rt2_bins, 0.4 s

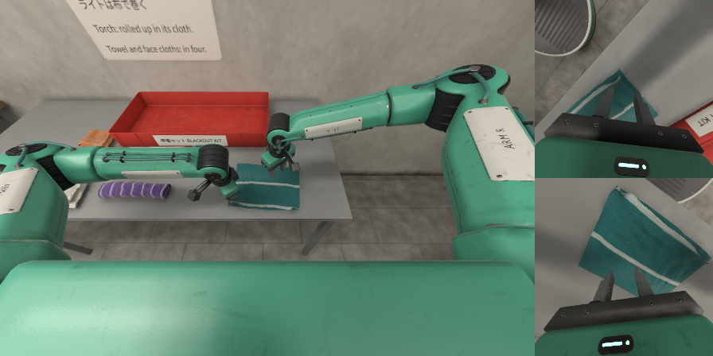R 532 -37 90, 7 -1 -100, -61 79 -5, 38. L 450 136 80, 18 1 -98, 79 59 15, 38. Base. Head 0 55. Camera 128 1 627, 57 0 -82, 0 -100 0

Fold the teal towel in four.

0 165 157 132 129 141 91 167 130 128 130 120 136 182 167 128 128 128 128 128
